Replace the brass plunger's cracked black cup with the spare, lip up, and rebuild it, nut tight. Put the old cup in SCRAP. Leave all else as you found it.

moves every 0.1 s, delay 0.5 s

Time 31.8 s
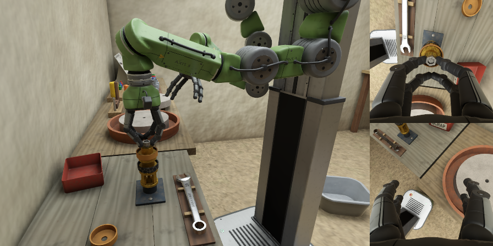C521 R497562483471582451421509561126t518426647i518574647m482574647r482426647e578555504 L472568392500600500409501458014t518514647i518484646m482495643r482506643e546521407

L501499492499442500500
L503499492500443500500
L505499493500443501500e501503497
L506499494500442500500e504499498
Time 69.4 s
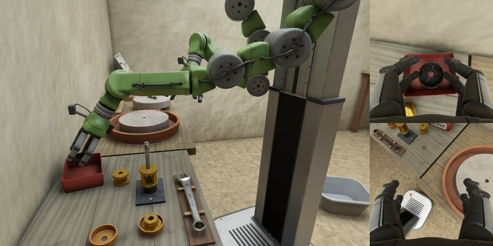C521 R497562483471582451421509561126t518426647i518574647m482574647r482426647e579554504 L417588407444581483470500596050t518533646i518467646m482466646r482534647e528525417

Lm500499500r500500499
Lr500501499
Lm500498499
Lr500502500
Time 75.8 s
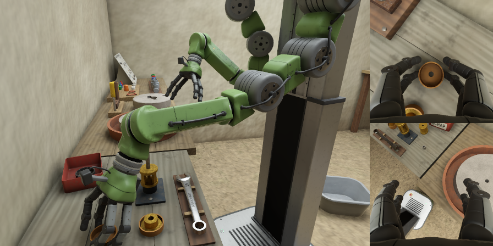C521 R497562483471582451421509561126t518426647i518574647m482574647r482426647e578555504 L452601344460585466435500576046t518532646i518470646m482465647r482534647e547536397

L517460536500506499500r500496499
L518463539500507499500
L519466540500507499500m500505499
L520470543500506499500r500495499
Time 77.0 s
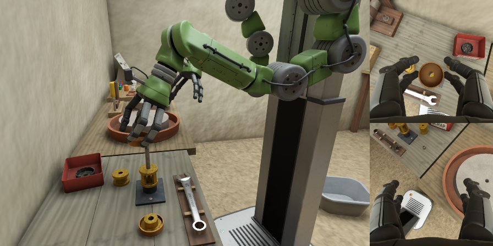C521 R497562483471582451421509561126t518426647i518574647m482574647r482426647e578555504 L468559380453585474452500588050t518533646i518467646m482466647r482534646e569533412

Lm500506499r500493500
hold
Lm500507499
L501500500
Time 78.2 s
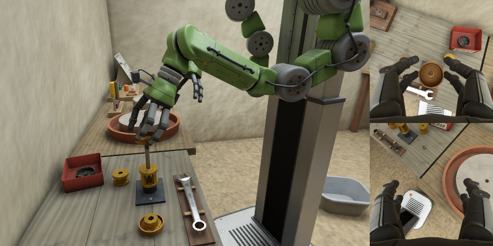C521 R497562483471582451421509561126t518426647i518574647m482574647r482426647e578555504 L471561387453585476454500589050t518533646i518467646m482466647r482534647e572534413

L501528500
L501526501t500503500i500497500m500506499r500496499
L501520501t500507500i500493500m500501499r500501499
L501513501t500507500m500499500r500502499
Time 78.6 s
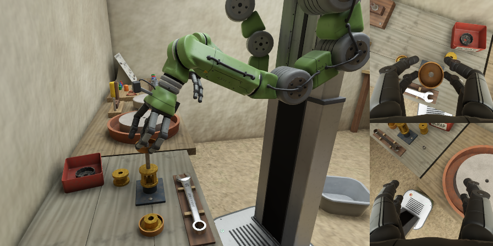C521 R497562483471582451421509561126t518426647i518574647m482574647r482426647e578555504 L471568387454585476454500589050t518533646i518467646m482466647r482533647e573536413

L501505500m500498500r500502499
Lm500498500r500502500
Lm500497500r500503500
Lm500496500r500503501
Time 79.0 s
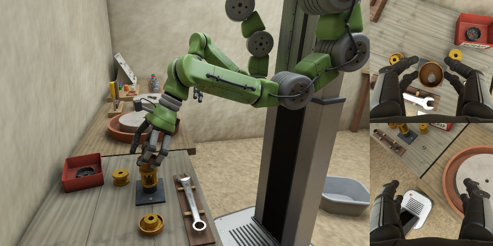C521 R497562483471582451421509561126t518426647i518574647m482574647r482426647e578555504 L471578387454585476454500589050t518533646i518467646m482466647r482533647e575540414

Lr500503501
hold
L501498500
L501492500m500499500
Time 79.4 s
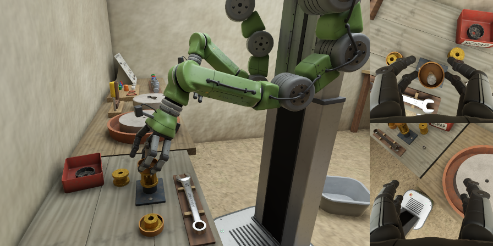C521 R497562483471582451421509561126t518426647i518574647m482574647r482426647e578555504 L471582387453585476454500589063t518540646i518461646m482463646r482537646e575541414

L501482500
L499469501501502497500
L496459503503505493500t500497500i500503500m500503500r500497500
L489455507505508490500t500495500i500505500m500505500r500495500
L482459511505509488500r500495500
L475476515505508487500t500496500i500506500m500506500r500494500
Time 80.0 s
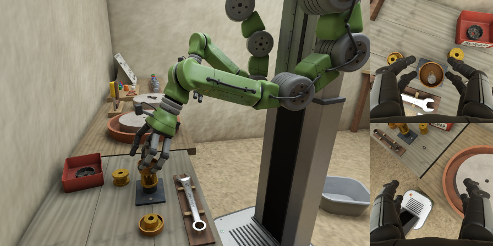C521 R497562483471582451421509561126t518426647i518574647m482574647r482426647e578555504 L471580387453585476454500589063t518540646i518460646m482461646r482540647e575541414

L471495518504508488500t500487497i500519496m500519496r500481496
L471516519504509487500t500497500i500504500m500505500r500495500
L473531518504510487500t500502501i500497501m500497501r500503501
L478542514504510486500r500509502
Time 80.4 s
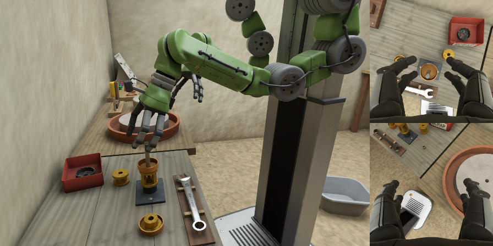C521 R497562483471582451421509561126t518426647i518574647m482574647r482426647e578555504 L468564389461591484461500592057t518537646i518463646m482463646r482537647e567533412

L484547510503510486500
L490546506502508489500t500501500
L495542504502506492500
L499532502501504495500
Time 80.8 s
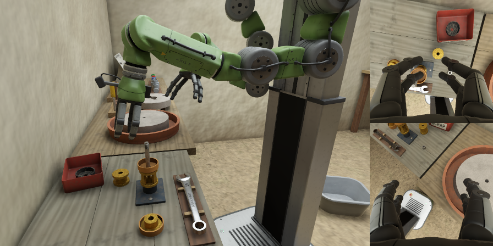C521 R497562483471582451421509561126t518426647i518574647m482574647r482426647e578555504 L458563395475597492471500596036t518528645i518475645m482475645r482525645e547522410

L501520500
L501510500500501500500
hold
hold
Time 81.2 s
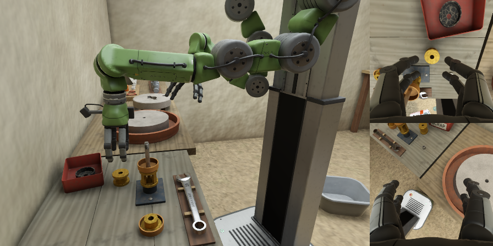C521 R497562483471582451421509561126t518426647i518574647m482574647r482426647e578555504 L451581400495600499485500599051t518534647i518467647m482467647r482533647e531517409

hold
hold
L502505500
L502511499
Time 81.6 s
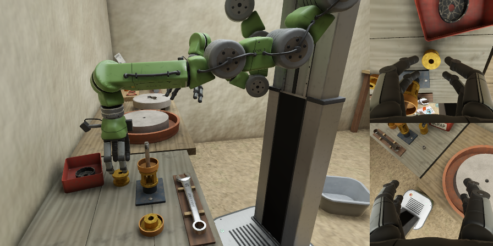C521 R497562483471582451421509561126t518426647i518574647m482574647r482426647e578555504 L450591400501600500489500599051t518534647i518467647m482466647r482533647e526517409

L501515499
L500515500t500497500i500503500m500503500r500497500
L501514500t500491500i500509500m500509500r500491500
L502510500t500497499i500503499m500504499r500496499
L501504500t500490497i500515496m500515496r500485496
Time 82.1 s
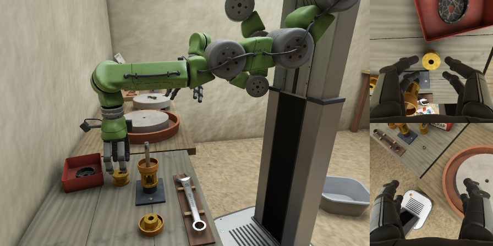C521 R497562483471582451421509561126t518426647i518574647m482574647r482426647e578555504 L450592400500600500489500599051t518534647i518467647m482466647r482533647e526517409

L501501500t500496500i500503500m500504500r500496500
Li500503501m500504501r500496501
Lt500497500i500506499m500506499r500494499
L501498500t500488496i500520493m500519493r500480493
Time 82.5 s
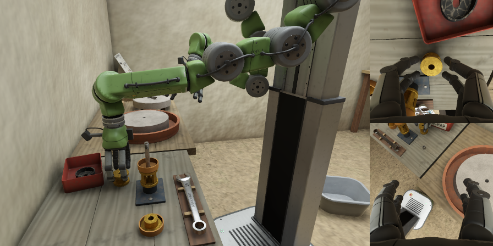C521 R497562483471582451421509561126t518426647i518574647m482574647r482426647e578555504 L450599400501600500489500599046t518531647i518469647m482469647r482531647e525519409

L501492500t500480492i500530487m500530486r500470486
L502481499t500482493i500528488m500527488r500473488
L504466498500499501500i500525490m500524490
L508454497500498500500t499484494m500523491r500475490
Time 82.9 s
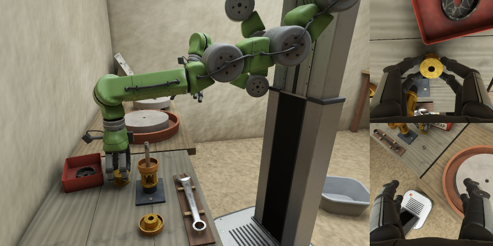C521 R497562483471582451421509561126t518426647i518574647m482574647r482426647e578555504 L450600400500600500489500599035t518525646i518475646m482476646r482524646e525519409

L513448494500497500500i500524490m500522491
L517448492500496500500
L521449490500496500500t499485494
L523450488500497499500
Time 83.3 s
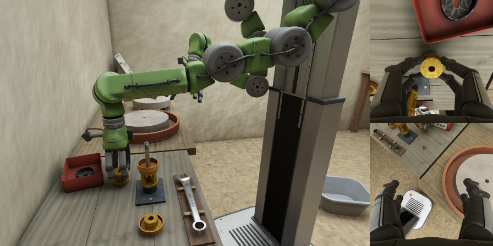C521 R497562483471582451421509561126t518426647i518574647m482574647r482426647e578555504 L450597400500600500489500599029t519523646i518478645m482480645r482522645e526519409

L526453486500497499500
L528456485500496499500
L529464485500496499500t499484494i500525490m500523491r500474489
L527476487
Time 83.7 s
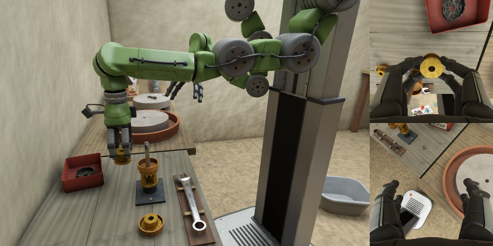C521 R497562483471582451421509561126t518426647i518574647m482574647r482426647e578555504 L454580398499600500486500599029t519523646i518478645m482479645r482522646e532516408

L521494490500498499500
L514509493
L507515496
L503512499
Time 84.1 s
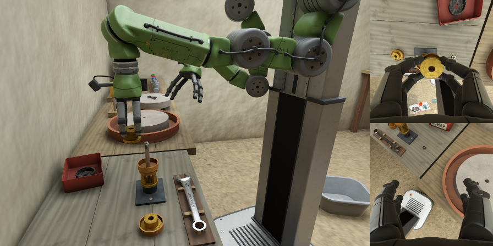C521 R497562483471582451421509561126t518426647i518574647m482574647r482426647e578555504 L465559392499600500480500598029t519523645i518478645m482479645r482522646e540510407

hold
L502500501
hold
hold
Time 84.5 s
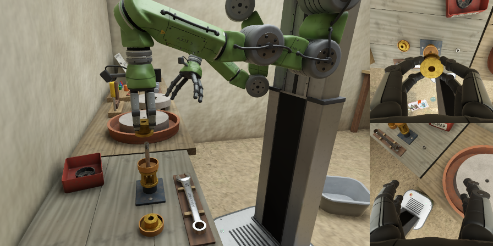C521 R497562483471582451421509561126t518426647i518574647m482574647r482426647e578555504 L473554389499600500477500597029t519523645i518478645m482479645r482522646e547509406

hold
hold
L500500500
L500501501
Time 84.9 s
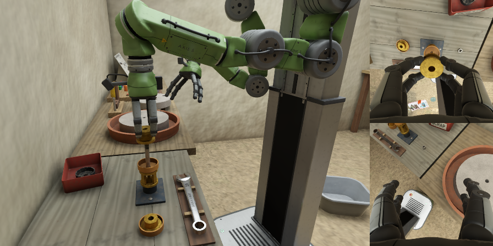C521 R497562483471582451421509561126t518426647i518574647m482574647r482426647e578555504 L474559388500600500477500597029t519523645i518478645m482479645r482522646e548511406

L501503501i501524490m501522491r501475489
L501507501
L501513500
L501517500i501525490m501523491r501475489
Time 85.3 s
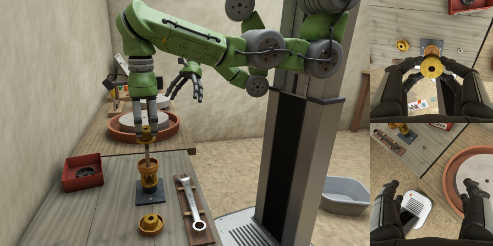C521 R497562483471582451421509561126t518426647i518574647m482574647r482426647e578555504 L474559388500600500477500597029t519523645i518478645m482479645r482522646e548511406

L501522500i501525490m501523491r501474489
L501526501i501525490m501523491r501474489e502510500
L501526501i501525490m501523491r501475489
L501524501t499488496i501519493m501518494r501480493
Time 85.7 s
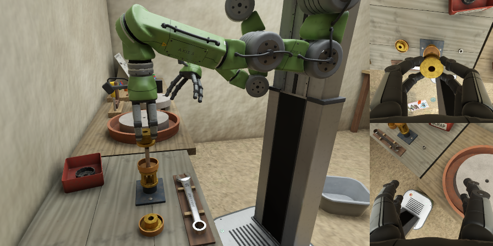C521 R497562483471582451421509561126t518426647i518574647m482574647r482426647e578555504 L474562388500600500477500597029t519523645i518478645m482479645r482522645e548512406

L501518500t500496499i500507498m500506498r500493498
L501511500t500501500i500499500m500499500r500501500
L501504500t500501500i500499500r500501500
Lt500502500i500499500m500499500r500501500
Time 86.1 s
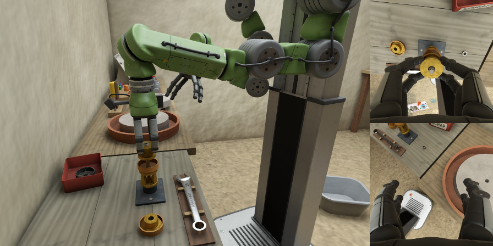C521 R497562483471582451421509561126t518426647i518574647m482574647r482426647e578554504 L474572388500600500477500597029t519523645i518478645m482479645r482522645e548517406

Lt500502500i500498500m500498500r500502500
Lt500505500i500495500m500494500r500506500
Lt499507500i500493500m500492500r500507500
Lt499505501m500493501r500506501
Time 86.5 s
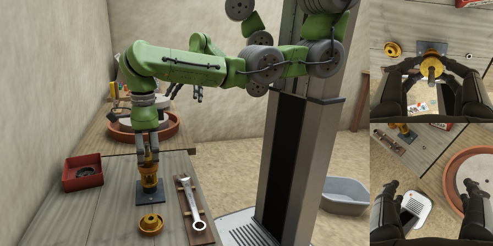C521 R497562483471582451421509561126t518426647i518574647m482574647r482426647e578554504 L474579388500600500477500597032t519524646i518476646m482477646r482523646e549521406

Lt499502501i500497501m500496501
hold
hold
L501495500t500506500i500494500m500494500r500506500
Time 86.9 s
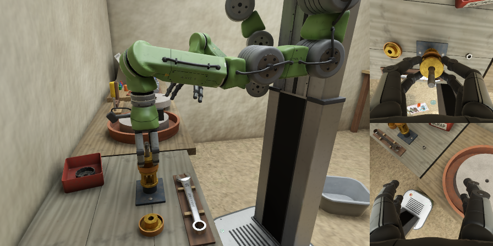C521 R497562483471582451421509561126t518426647i518574647m482574647r482426647e578554504 L474579388500600500477500597039t519528646i518473646m482474646r482527646e549521406

L501486500t500511500i500489500m500489500r500511500
L501473498500498502500
L502461495499495505500
L503457486498491508500
L505462474497489510500t500501500
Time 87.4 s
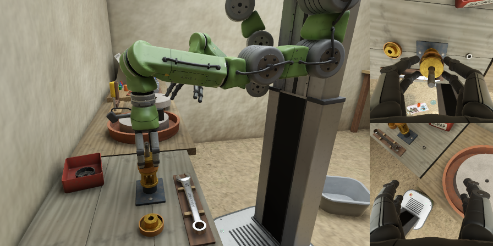C521 R497562483471582451421509561126t518426647i518574647m482574647r482426647e578554504 L474579388500600500477500597047t518532647i518468647m482468647r482532647e549521406

L506478462496488511500
L506497454495487511500
L506517453494487511500
L505531457493487512500
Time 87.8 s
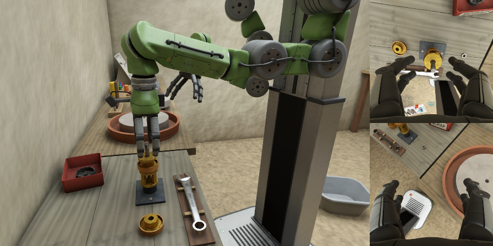C521 R497562483471582451421509561126t518426647i518574647m482574647r482426647e578554504 L474569387496600499474500596068t518542647i518458647m482458647r482542647e550518406

L505541465492487512500
L505547473492486512500
L504549481492487510500
L502548488493490509500
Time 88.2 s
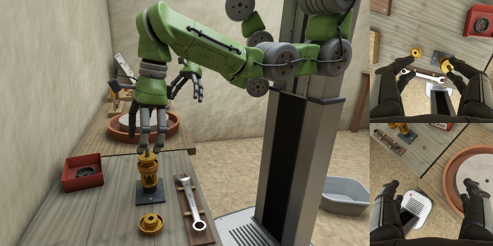C521 R497562483471582451421509561126t518426647i518574647m482574647r482426647e578554504 L475560370480598491455499590069t518543647i518458647m482458647r482542647e556519403

L501541494494493507500
L501530498496496504500
L501517501
hold
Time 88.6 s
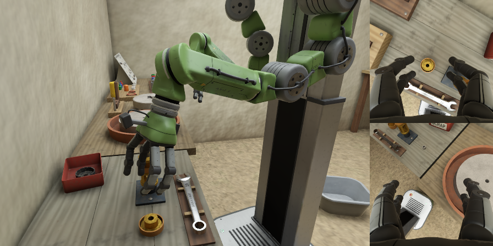C521 R497562483471582451421509561126t518426647i518574647m482574647r482426647e578554504 L477575356469593478441500581069t518543647i518458647m482458647r482542647e564531403

hold
hold
L501505500
L501511500
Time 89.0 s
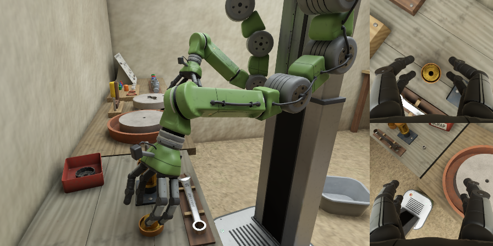C521 R497562483471582451421509561126t518426647i518574647m482574647r482426647e578554504 L477593352464587467432500573069t518543647i518458647m482458647r482542647e569540406

L501516500
L501516501t500497500i500503500m500503500r500497500
L501513501t500492500i500508500m500508500r500492500
L501509501t500488500i500512500m500512500r500488500
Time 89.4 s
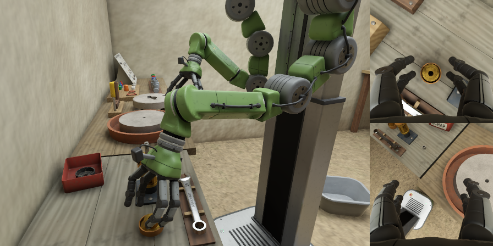C521 R497562483471582451421509561126t518426647i518574647m482574647r482426647e578554504 L477594352464587467432500574069t518543647i518458647m482458647r482542647e570540406

L501505500t500488500i500512500m500512500r500488500
Lt500488500i500512500m500508500r500488500
Lt500499499i500501499m500503499r500497499
Lt500499499i500504498m500508498r500492498
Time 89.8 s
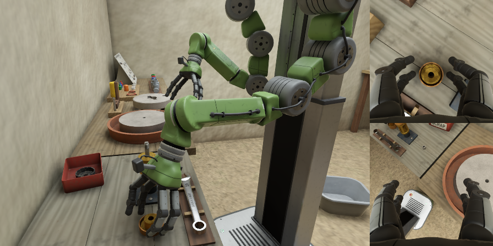C521 R497562483471582451421509561126t518426647i518574647m482574647r482426647e578554504 L477600352464587467432500573067t518541647i518459647m482459647r482541647e569542406

Lt500496498i500508497m500515497r500485496
Lt500491498i500513497m500519496r500481496
Lr500481496
Lt500496499
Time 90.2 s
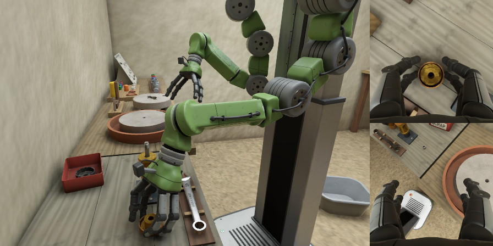C521 R497562483471582451421509561126t518426647i518574647m482574647r482426647e578554504 L477602352464587467432500574042t518528647i518471647m482465647r482534647e569543406

hold
L501499501
L501493501
L500485500t500501500
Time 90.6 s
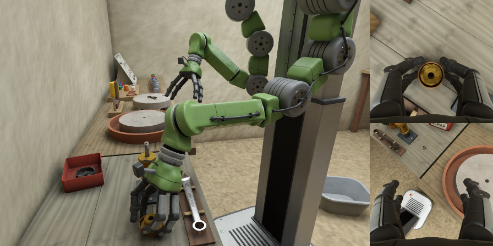C521 R497562483471582451421509561126t518426647i518574647m482574647r482426647e578554504 L477602352464587467432500574026t518522645i518480644m482466646r482534646e569543406

L499470501500502501500
L500459505500503500500
L499452510500505500500
L498450515500507500500
L497450521500507500500e500484503
